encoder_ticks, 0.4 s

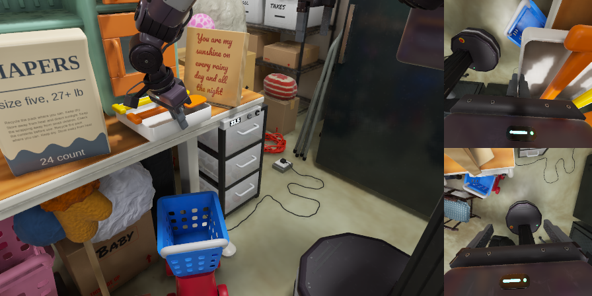R joints 152 -4 -127 110 -28 45 -151, 371 53 1077, 0 0 -100, 0 -100 0, 110. L joints -53 126 9 82 -29 45 33, 479 437 891, 1 -37 -93, 100 2 0, 3. Torso joints 742. Camera -89 822 1243, 62 -58 -53, -68 -73 0
3783,2001,602,3305,1727,2565,335,110,1440,3477,2153,2982,1714,2562,2428,3,742

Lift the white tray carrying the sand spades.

3783,2001,602,3304,1727,2565,335,110,1447,3477,2150,2984,1710,2564,2427,0,742
